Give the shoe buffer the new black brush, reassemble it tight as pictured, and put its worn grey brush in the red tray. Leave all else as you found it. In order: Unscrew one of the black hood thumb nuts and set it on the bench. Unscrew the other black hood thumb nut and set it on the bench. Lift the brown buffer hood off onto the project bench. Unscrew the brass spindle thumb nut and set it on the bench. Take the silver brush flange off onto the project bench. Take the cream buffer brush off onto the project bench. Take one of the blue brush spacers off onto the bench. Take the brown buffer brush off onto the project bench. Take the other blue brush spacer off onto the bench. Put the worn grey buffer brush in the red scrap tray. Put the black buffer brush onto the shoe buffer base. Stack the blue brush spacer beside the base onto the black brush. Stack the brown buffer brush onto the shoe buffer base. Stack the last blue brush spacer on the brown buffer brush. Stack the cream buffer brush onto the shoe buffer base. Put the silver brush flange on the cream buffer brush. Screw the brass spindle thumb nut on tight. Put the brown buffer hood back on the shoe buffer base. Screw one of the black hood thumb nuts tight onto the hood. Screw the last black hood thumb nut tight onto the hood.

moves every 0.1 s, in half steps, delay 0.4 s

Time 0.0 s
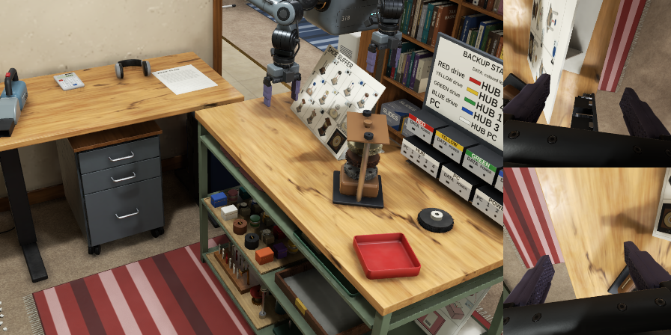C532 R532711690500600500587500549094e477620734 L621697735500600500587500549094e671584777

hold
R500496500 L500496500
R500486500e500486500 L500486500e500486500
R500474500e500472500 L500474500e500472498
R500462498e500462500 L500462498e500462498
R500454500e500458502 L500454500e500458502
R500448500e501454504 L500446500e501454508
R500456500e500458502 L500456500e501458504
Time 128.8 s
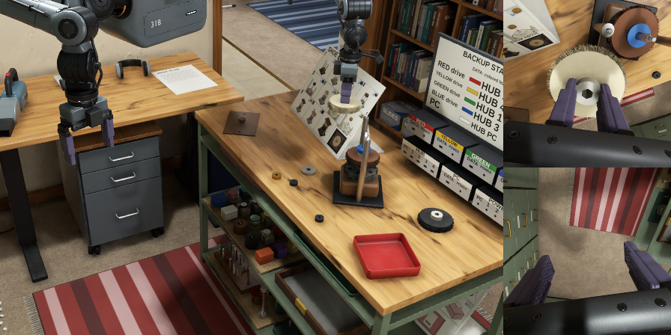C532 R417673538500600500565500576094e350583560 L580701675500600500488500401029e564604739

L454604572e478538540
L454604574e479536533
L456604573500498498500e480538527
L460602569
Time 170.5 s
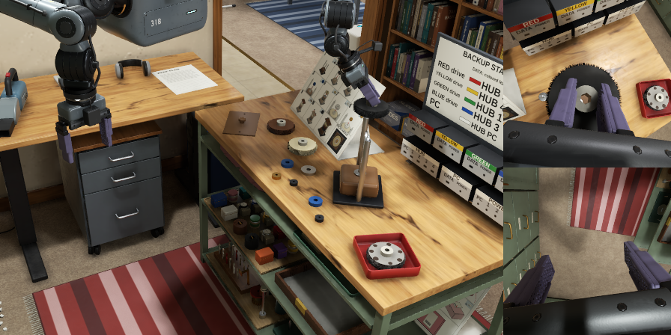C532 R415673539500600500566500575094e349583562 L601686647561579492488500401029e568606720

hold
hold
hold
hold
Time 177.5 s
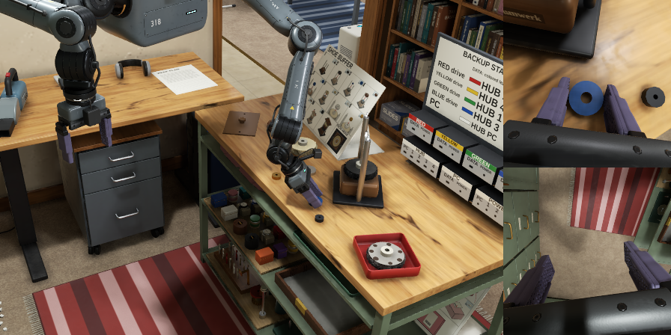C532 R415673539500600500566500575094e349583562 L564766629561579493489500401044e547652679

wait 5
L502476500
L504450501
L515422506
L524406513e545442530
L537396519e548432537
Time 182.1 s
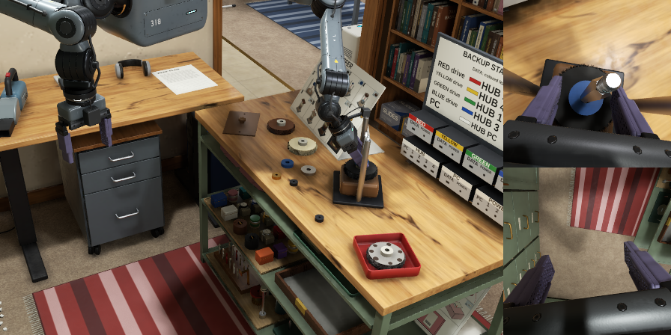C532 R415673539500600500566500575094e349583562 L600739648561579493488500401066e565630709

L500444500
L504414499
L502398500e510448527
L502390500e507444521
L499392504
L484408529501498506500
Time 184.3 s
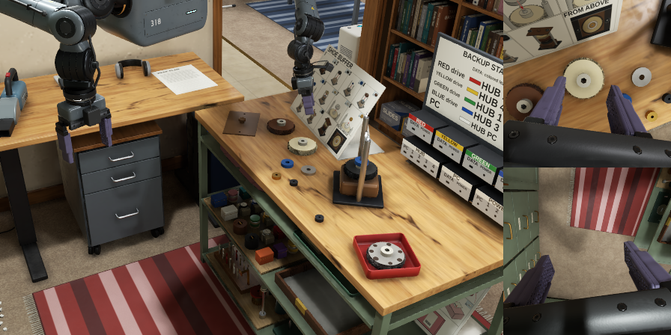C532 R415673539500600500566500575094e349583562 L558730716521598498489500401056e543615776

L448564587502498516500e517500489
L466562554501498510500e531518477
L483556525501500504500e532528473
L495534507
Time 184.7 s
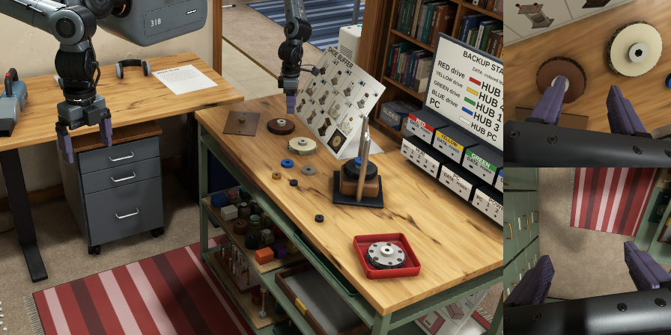C532 R415673539500600500566500575094e349583562 L543742739507600499489500401056e532612785

hold
L500500500
hold
hold
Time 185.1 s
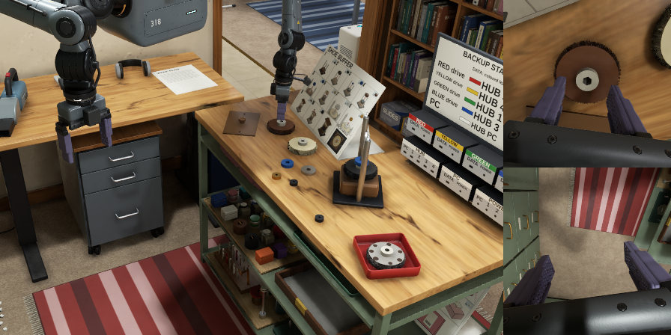C532 R415673539500600500566500575094e349583562 L537755749500600500489500401056e538614780

hold
L500516498500502500500
L502532498
L502534498500502500500
L500524500500502500460
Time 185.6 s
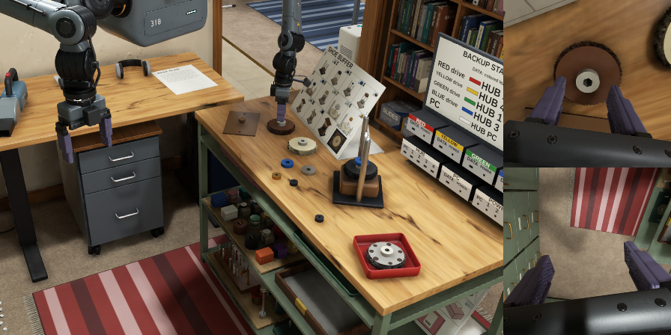C532 R415673539500600500566500575094e349583562 L537755749500600500489500401056e539616779

L500514500500500500460
L500506500500500500460
hold
hold
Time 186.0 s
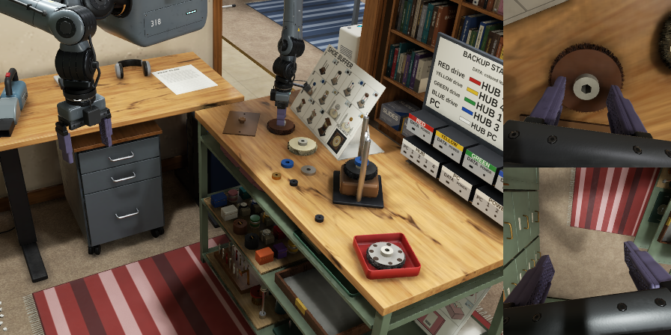C532 R415673539500600500566500575094e349583562 L537761749500600500488500401056e542620776

L500500500500500500460
L500500500500500500470
hold
hold
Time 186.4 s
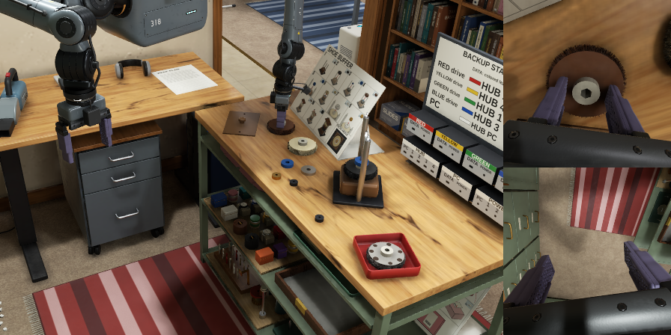C532 R415673539500600500566500575094e349583562 L537762749500600500488500401045e543621775

L502472498
L507442491
L522424468
L537416438
L550416414
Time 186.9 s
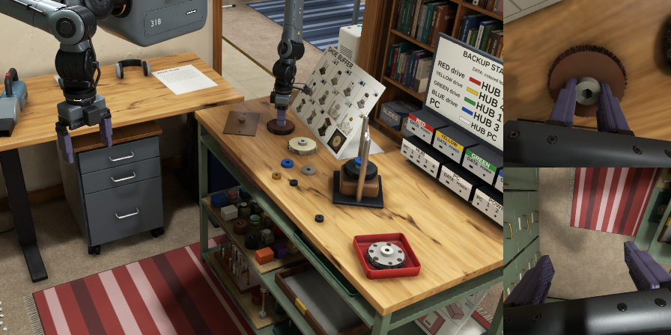C532 R415673539500600500566500575094e349583562 L537762749500600500488500401029e543621775

L555424405
L558428400
L560428400
L560426400
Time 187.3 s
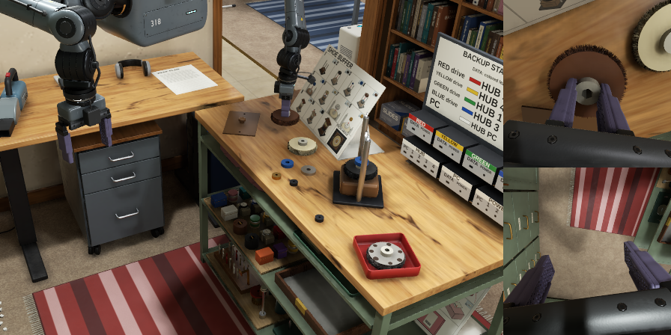C532 R415673539500600500566500575094e349583562 L541747742500600500488500401029e537613781

L558426400
L558428400
L558428400
L558428400
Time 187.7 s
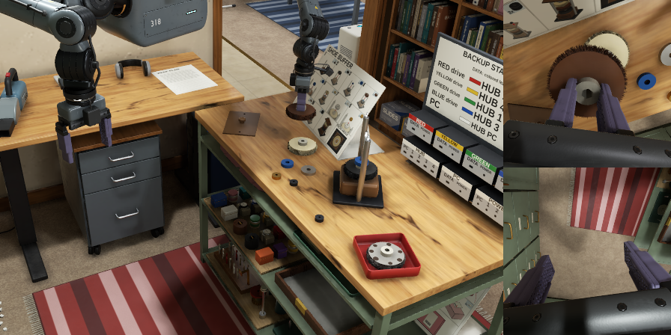C532 R415673539500600500566500575094e349583562 L554730721500600500488500401029e541614777

L558428400
L558432398e549478408
Re502500500 L559440396e546454398
L565452391500500500500e540444387
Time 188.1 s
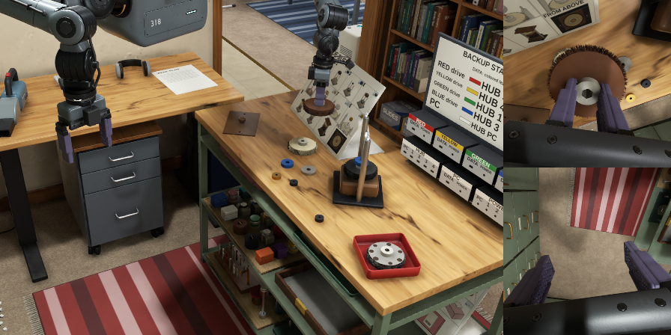C532 R415673539500600500566500575094e349583562 L567714699500600500488500401029e552617764

L566470389e530440376
L566490389e519452368
L562510398e508478379
L540534431
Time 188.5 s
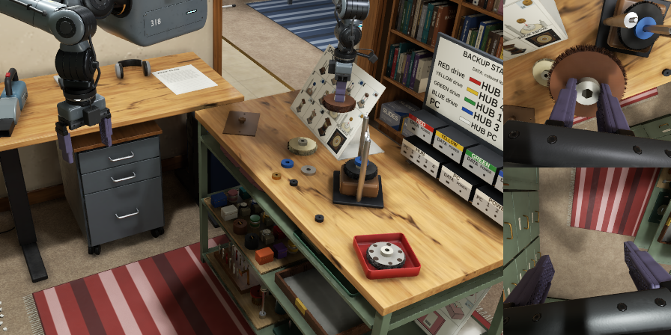C532 R415673539500600500566500575094e349583562 L580699676500600500488500401029e563612744

L518548469
L505536493
L502514500
hold
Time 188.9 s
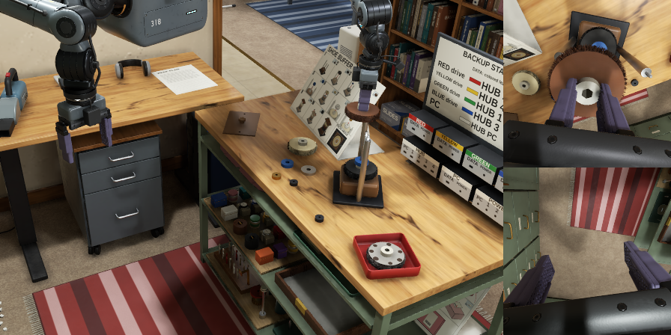C532 R415673539500600500566500575094e349583562 L595696652499600500488500401029e568603716

hold
hold
hold
L498512500
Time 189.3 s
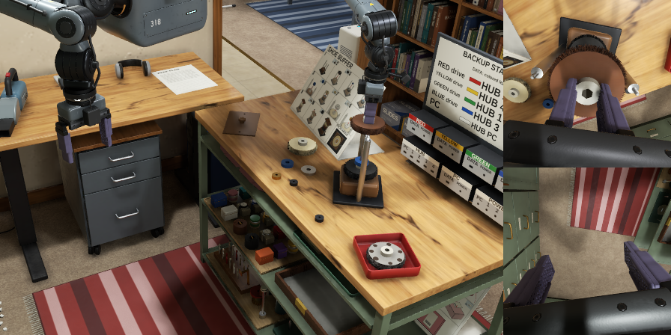C532 R415673539500600500566500575094e349583562 L598703648500600500488500401029e568606709

L498524500
L498528500
L500528500
L500530500
L502534500
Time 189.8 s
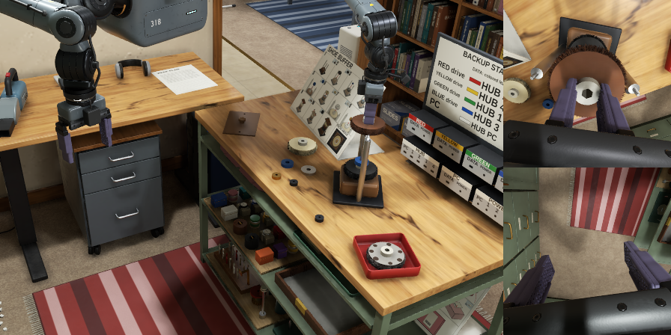C532 R415673539500600500566500575094e349583562 L597704648500600500488500401029e568607709

L502550500
L498568500
L498574500
L500568500
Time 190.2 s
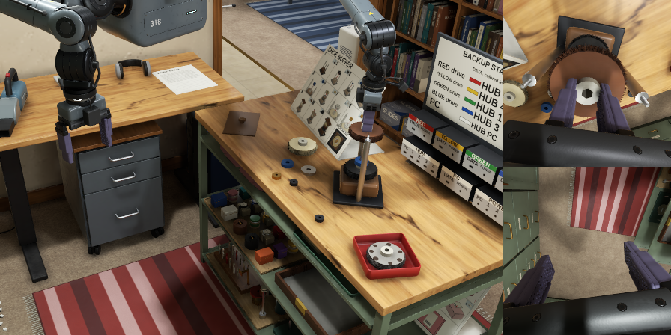C532 R415673539500600500566500575094e349583562 L597710648500600500488500401029e568611708

L500552500
L500532500500500498527
L500514500
L500504500
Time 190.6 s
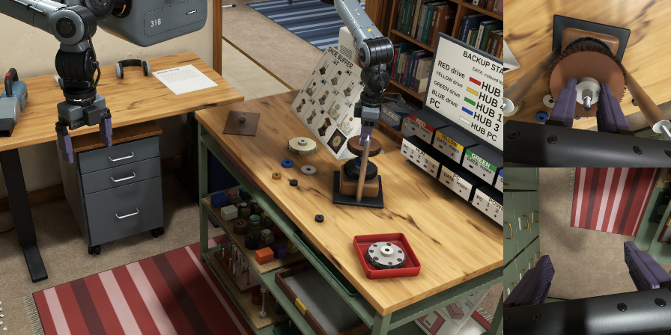C532 R415673539500600500566500575094e349583562 L597724648500600500488500401029e567618705

hold
hold
hold
hold
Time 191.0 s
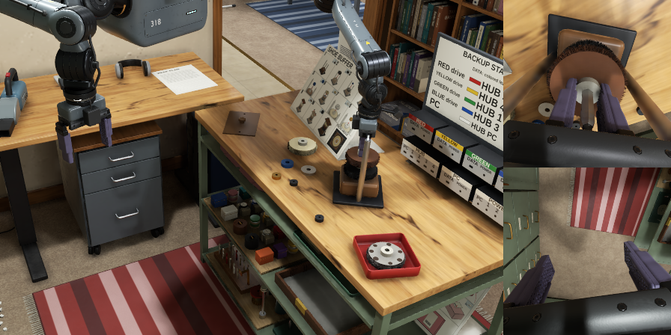C532 R415673539500600500566500575094e349583562 L597732648500600500488500401029e566623702

hold
hold
hold
L500476500500500500510
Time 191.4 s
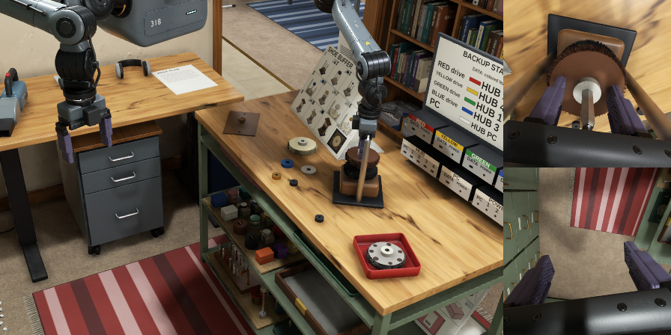C532 R415673539500600500566500575094e349583562 L597732648500600500488500401056e566623703

L500448500e506466515
L502420502e507450523
L500404502e508446525
L493394505e507444533
L478406513500500502500e504448542
L450460534
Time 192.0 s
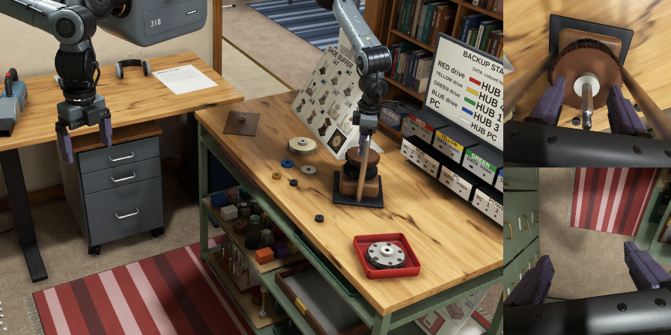C532 R415673539500600500566500575094e349583562 L597727648501600500488500401056e567619704

L423520550
L412562558500498502500
L415576555
L417584555
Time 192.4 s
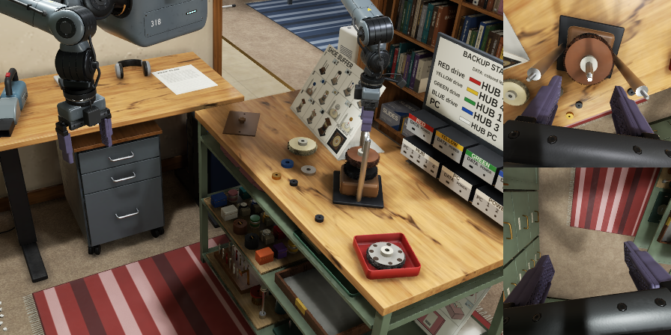C532 R415673539500600500566500575094e349583562 L595705650501600500488500401066e568607712

L417584553e493536535
L419582553e494530525
L419582554e492536526
L419582554e489544522
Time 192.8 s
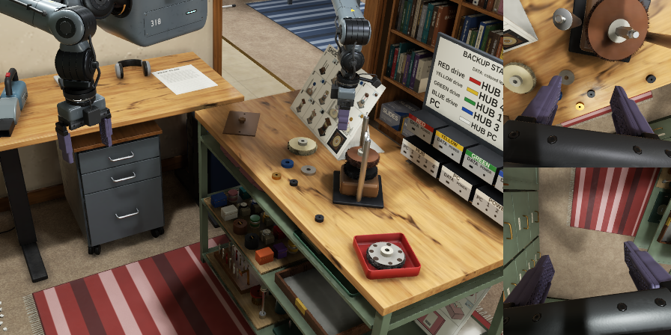C532 R415673539500600500566500575094e349583562 L577715661500600500489500401066e567612726

L421584552e489546518
L428588547500498500500e489550506
L437588540e490550498
L461576526e491544491
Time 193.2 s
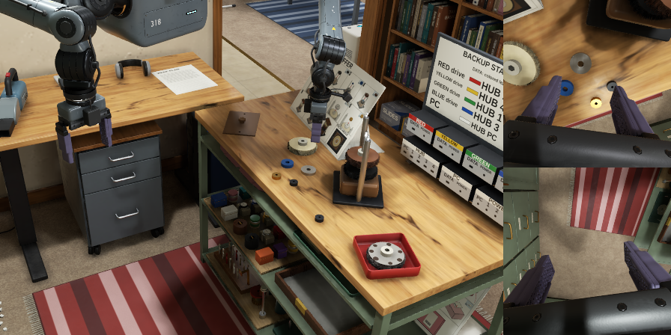C532 R415673539500600500566500575094e349583562 L559733673500600500489500401066e566620732

L483558511e494532487
L496530503
L500508500
hold
